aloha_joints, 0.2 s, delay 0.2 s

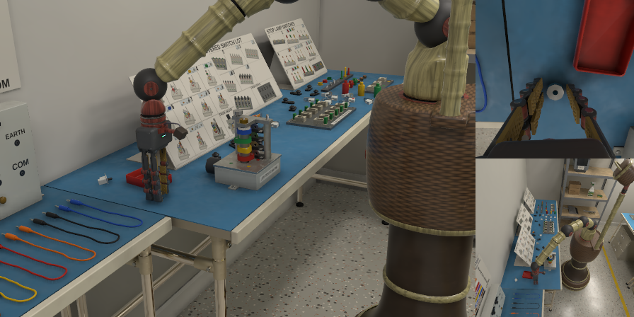R joints -36 56 22 51 0 50 36, 646 454 25, -1 0 -100, -1 -100 0, 40. Torso joints 281. Base. Camera -111 1580 615, 40 -85 -35, -91 -42 -2
[-0.632, 0.986, 0.385, 0.890, 0.008, 0.880, 0.634, 0.30, 0.281, 0.000, 0.000, 0.000]

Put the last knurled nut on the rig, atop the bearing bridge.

[-0.632, 0.986, 0.385, 0.890, 0.008, 0.879, 0.634, 0.14, 0.281, 0.000, 0.000, 0.000]
